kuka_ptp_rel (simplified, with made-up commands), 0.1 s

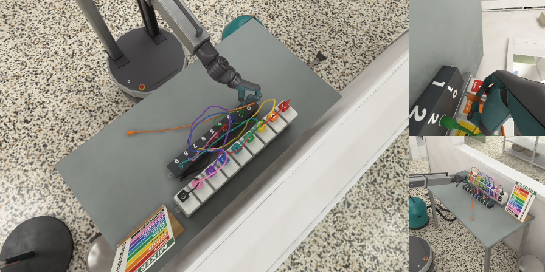R joints -3 75 235 54 -27 -129, 916 103 89, 77 -22 -60, 27 96 0, 0, tips 19 36 104, 20 60 104, 7 32 69, -8 28 63, -17 31 56. Torso joints 662. Base. Camera 1078 -308 948, -20 18 -96, 61 79 2

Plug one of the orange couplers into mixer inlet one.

PTP_REL {A1 -0.10, A2 -0.67, A3 -2.6, A4 3.80, A5 1.75, A6 -4.85}
GRIP(0.5)
